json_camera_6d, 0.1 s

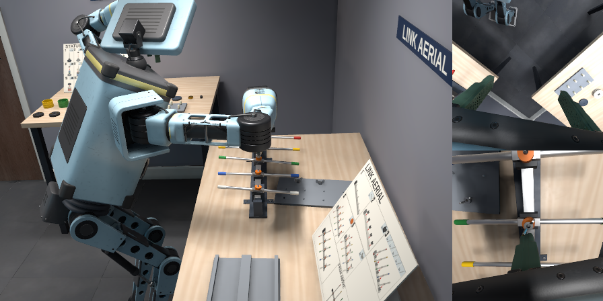R 122 -5 1633, 6 89 46, -99 10 -7, 0. L -312 -404 1904, 7 89 46, -43 -39 81, 110. Base. Camera 1628, -7 -89 -46
{"right": {"position": [0.122, -0.005, 1.633], "rotation": [0.105, 0.449, -0.887, -0.993, 0.101, -0.067], "gripper": 0.000}, "left": {"position": [-0.312, -0.404, 1.904], "rotation": [-0.898, 0.256, -0.357, -0.434, -0.386, 0.814], "gripper": 0.110}, "base": [0.000, 0.000, 0.000]}

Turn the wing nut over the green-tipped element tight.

{"right": {"position": [0.139, 0.005, 1.613], "rotation": [0.350, 0.409, -0.843, -0.934, 0.217, -0.282], "gripper": 0.000}, "left": {"position": [-0.312, -0.404, 1.904], "rotation": [-0.898, 0.256, -0.357, -0.434, -0.386, 0.814], "gripper": 0.110}, "base": [0.000, 0.000, 0.000]}
